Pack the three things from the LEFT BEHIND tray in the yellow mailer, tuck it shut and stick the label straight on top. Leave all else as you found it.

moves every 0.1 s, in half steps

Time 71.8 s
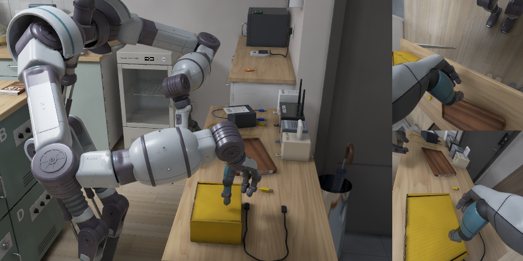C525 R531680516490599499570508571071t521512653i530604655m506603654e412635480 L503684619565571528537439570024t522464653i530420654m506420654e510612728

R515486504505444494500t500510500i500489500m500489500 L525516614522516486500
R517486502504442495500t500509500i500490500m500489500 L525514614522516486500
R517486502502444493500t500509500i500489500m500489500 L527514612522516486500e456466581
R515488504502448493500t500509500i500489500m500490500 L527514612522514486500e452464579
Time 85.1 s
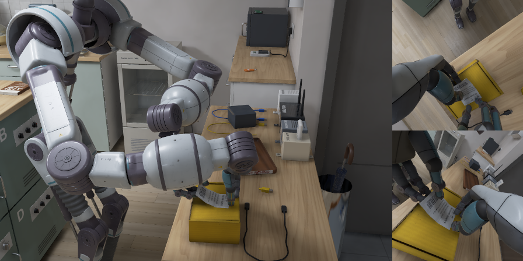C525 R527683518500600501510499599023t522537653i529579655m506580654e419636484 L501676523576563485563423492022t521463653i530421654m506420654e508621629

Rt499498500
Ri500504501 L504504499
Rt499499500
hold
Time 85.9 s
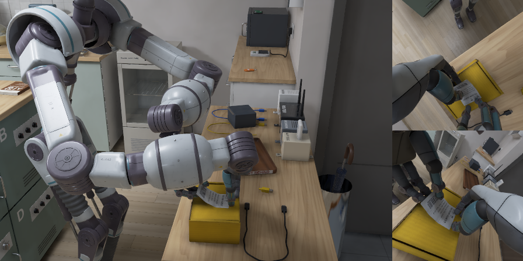C525 R527683518500600500510500599024t522536654i530580655m506580654e419636483 L502676523576564485563423492016t521461653i529424654m506424655e508621629

R513500498t498499500 Lt500496500i500504500m500505500
R524498499 Lt500497500i500504500m500505500
R529500498t500500499i500501500 Lt500497500i500504500m500505500
R522504499i500499500 Lt500497500i500505500m500505500
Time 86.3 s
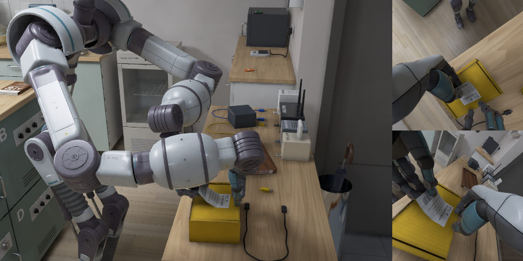C525 R532683517500600500511500599026t520535653i530584655m506580654e423636485 L502676523576564485563423492007t521457653i530429655m506431655e508621629

R510508500t501500500i500497499 Lt500496500i500505500m500505500
R504508499i500497499 Li500505500m500504500
R502510499 Lt500496500i500505500
Ri500497500 Lt500496500
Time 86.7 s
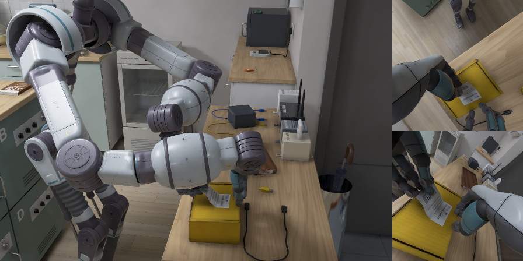C525 R532683517500600500511500599025t521536653i530581654m506580654e425636486 L502676523576563485563423492000t522453653i530434655m506435655e508621629

Lt500500499i500501500
Lt500496498i500503498m500503498
Lt501492497i500506497m500504498
Lt501489497i500507497m500504498
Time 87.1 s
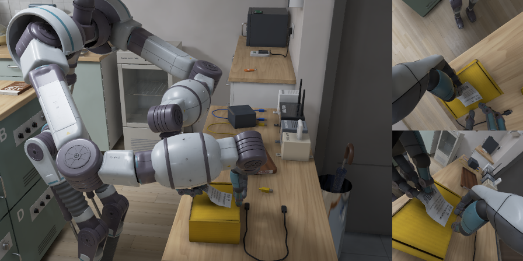C525 R532683518500600500511500599025t521535653i530580655m506580654e425636486 L502676523576564485563423492000t522452652i530436654m506436654e508621629

Rt500501500
hold
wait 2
L499500498
hold
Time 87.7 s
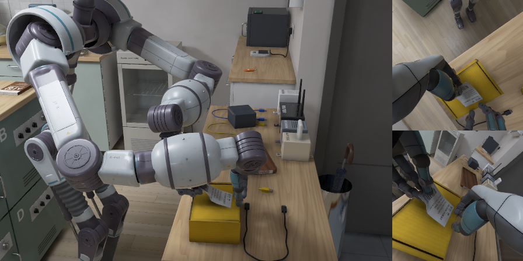C525 R532683518500600500511500599025t521535653i530580655m506580654e425636486 L502676523576564485563423492000t522452653i530436654m505436654e508621629

hold
hold
R500502497
R500494497
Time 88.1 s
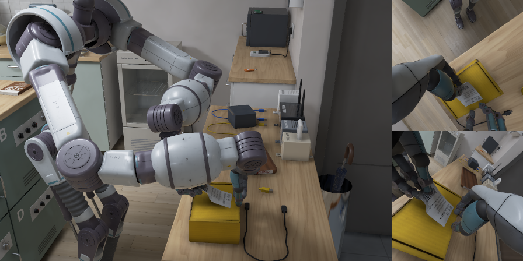C525 R532683517500600500511500599024t521536653i530580655m506580654e425636486 L501676523576564485563423492000t522452653i530436654m505436654e508621629

R504482502500508500500e496490491 L502500499499500496500
R506470505500516500500i500501500 L500496500498500491500
R508472507500522500500 L500496500499498488500
R509480508500522500500 L502498499499498486500
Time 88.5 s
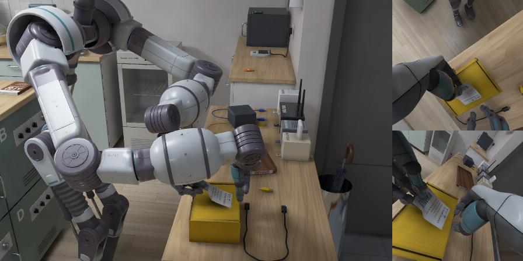C525 R534679518500600500518500598024t521536653i530580655m506580654e423634484 L502675522578560484560420493000t522452653i530436654m505436654e508620629

R506492505500516500500 L506500495500496483500
L511500492498494484500
L511502492498494487500
L510502493499494488500
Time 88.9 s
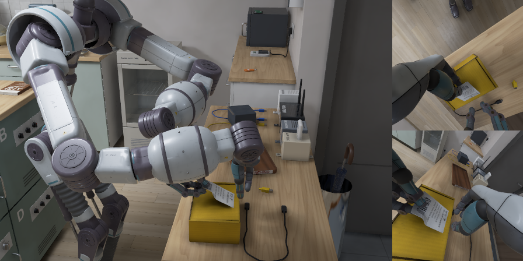C525 R535677519500600499527501596024t521536653i530580655m506580654e422634484 L504675521586550487550413496000t522452653i530436654m505436654e507619626

L506502495498496491500
L503502498499498496500
hold
hold
hold
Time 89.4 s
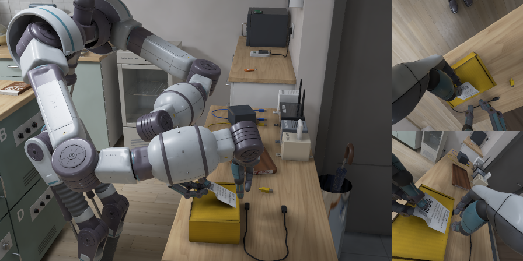C525 R535677519500600500527500596024t521536653i530580655m506580654e422634484 L505675521588546489546411497000t522452653i530436654m505436654e507618625

hold
L498500501
hold
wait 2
R497502500 L500502500501500504500
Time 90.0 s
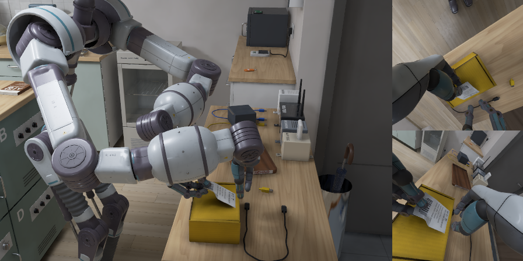C525 R535677519500600500527500596024t521536653i530580655m506580654e422634484 L505675521588547488547412497000t522452653i530436654m505436654e507619625

R493504500 L498504501502500509500
R482510503502500499500 L498504501501500514500
R471518504 L500506500500500517500
R469524506 L503506500502500519500
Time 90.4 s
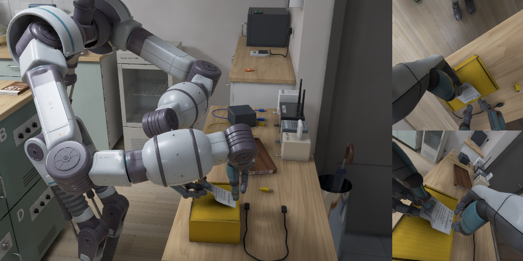C525 R530680519500600500527500596024t521536653i530580655m506580654e419635483 L505676521582556489556417496000t522452653i530436654m505436654e507620626

R477524502 L501506502502500519500
R487524502 L500502500501500512500
R493522500 L500502500500500507500
R497516500
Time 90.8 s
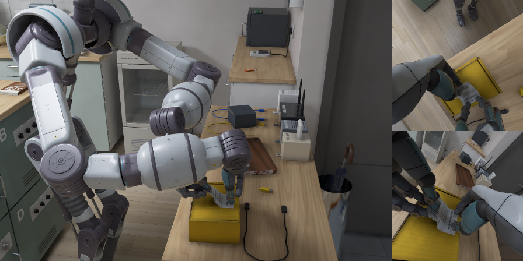C525 R528683520501600500527500596023t521536653i530580654m506580654e415637482 L505677521577562489562422496000t522452652i530435654m505436654e507621627

R497516500t500499500 L500502500500500500500t500493498i499505498
R500518500 L502502499t500498499i500502499m500501499
R499518498501500502500 L503502498t500501500i500499500m500499500
L506502498
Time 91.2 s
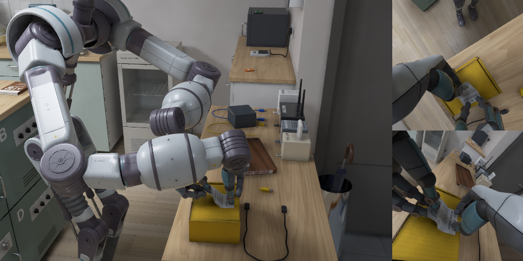C525 R528683520500600500527499596023t521536653i530580654m506580654e415637482 L504677521578562489562422496000t522453653i530435654m505435654e507621627

Ri500501500 L509504498t500501500i500499500m500499500
L509504498t500501500i500498500m500499500
Ri500501501 L506502498t500503500i500496500m500497500
Lt500508500i500490500m500490500
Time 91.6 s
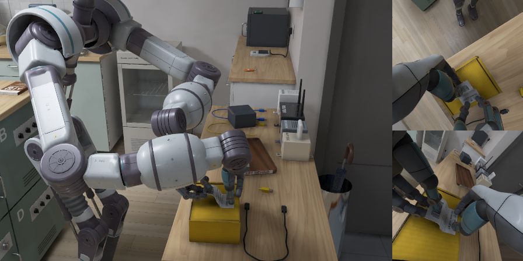C525 R528683520500600500527500596023t521536653i530580654m506580654e415637482 L505678521578562489562422496003t521455653i530432654m505432654e507621627

Rt501498501 L503500498t500511500i500485500m501488500
Lt500508500i500486500m500490500
Ri501502500 Lt500503500i500489500
Lm500499500
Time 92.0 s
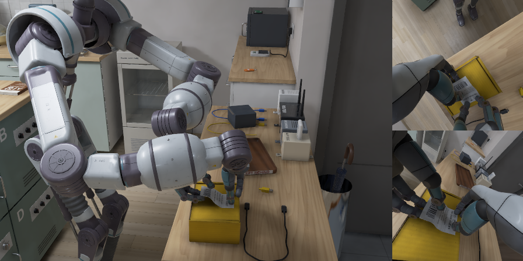C525 R528683520500600501527499596023t521536653i530580655m506580654e415637482 L506678521578562489562422496026t521464653i530416654m505420654e507621627

Ri501502500 Lt500499501i499498501
Ri500502501 Li500505501
Rt501497501 Li500506500
L503500498i500505500
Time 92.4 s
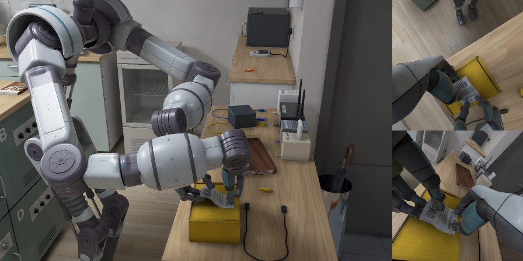C525 R528683520500600500527500596023t521536653i530580655m506580654e415637482 L506678521578562489562422496023t521463654i530419655m506420654e507621627

L505500496
hold
Lm500501500
Ri500503500 L502502499
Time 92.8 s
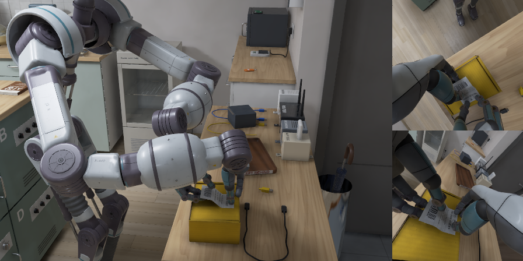C525 R528683520500600500527500596023t521536653i530580655m506580654e415637482 L506677521578562489562422496022t521463654i530421655m506421654e507621627

Rt502496501
L499502498
L494500499
Ri499502501 L492500499
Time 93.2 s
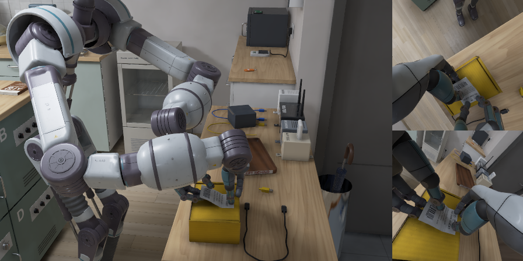C525 R528683520500600500527500596024t521537653i530581654m506580654e415637482 L505677521578562489562422496022t521463654i530421655m506421655e507621627

L490500500
L487498500
L487498500
R502502499500500500500t502496501 L503502498
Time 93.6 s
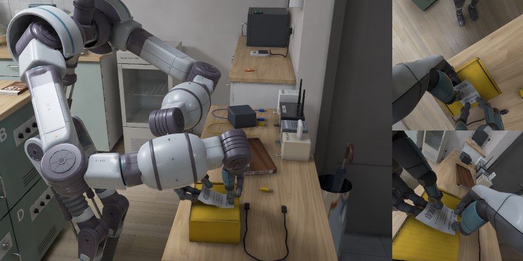C525 R528683520500600500527500596024t522536653i529580655m506580654e415637482 L504677522578562490562421496022t521463654i530421655m506420655e506622627

L505502496m500501498
hold
Rt499501499
Ri501500500
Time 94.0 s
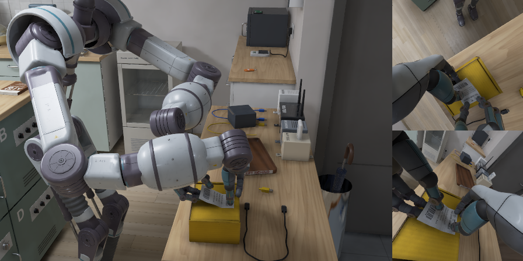C525 R528683520500600500527500596027t523534654i529581655m506580654e415637482 L505677521578562489562422496022t521463654i530421655m506421654e507621627

Rt498502499
hold
R500506500 L502502499501500504500
R500510500t500501500 L503502498502500509500m500499501
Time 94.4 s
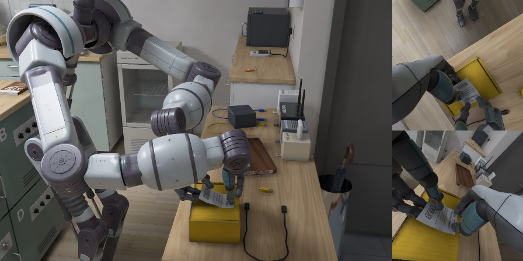C525 R528683520500600500527500596026t521535653i530581655m506580654e415637482 L505677521576564490564423496022t521463654i530421655m506421654e507621627

R499512498 L506504498501500514500e505494504
R499514498i499500500 L507506500500500517500e509488506
L510506500500500517500e509484506
R499510498 L509506498502500516500e507486502
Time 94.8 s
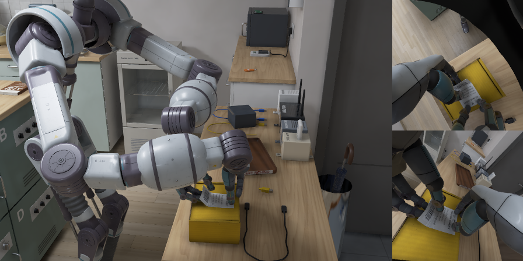C525 R528683520500600501527499596025t521535653i530581655m506580654e415637483 L505678521570571490571430495022t521463654i530421655m506420655e508619628

R499504498i500499500 L509504498501500512500
R496496498
R486490498 L504502499500500503500
R475488496
